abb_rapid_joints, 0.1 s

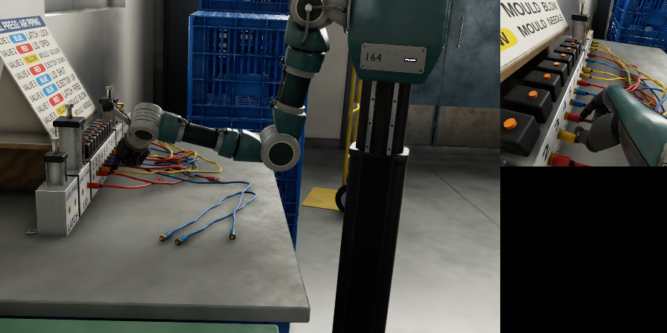R joints -3 8 66 97 -41 -83 109, 98 -658 51, 7 -52 -85, -97 -23 6, 4, tips 14 35 123, 15 65 125, 7 44 73, -10 41 64, -21 39 58. Torso joints 762. Base. Camera 1370 104 492, -92 -28 -28, -31 95 5
MoveAbsJ [-2.5,7.7,66.4,97.4,-40.7,-82.6,108.8], vmax, fine, tool0;
g_MoveTo 4.2;
Set_thumb [14.2,35.3,123.0];
Set_index [15.5,65.4,125.1];
Set_middle [6.7,43.6,72.8];
Set_ring [-10.2,40.7,64.3];
Set_little [-21.1,39.5,58.4];
Set_torso [761.9];
Set_base [0.0,0.0,0.0];

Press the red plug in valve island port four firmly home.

MoveAbsJ [-2.4,7.8,66.3,97.3,-40.7,-82.5,108.9], vmax, fine, tool0;
g_MoveTo 15.9;
Set_thumb [15.3,23.8,125.0];
Set_index [15.4,67.4,124.1];
Set_middle [5.7,43.6,74.4];
Set_ring [-10.2,40.2,65.9];
Set_little [-21.0,39.3,58.9];
Set_base [-0.1,0.1,0.0];
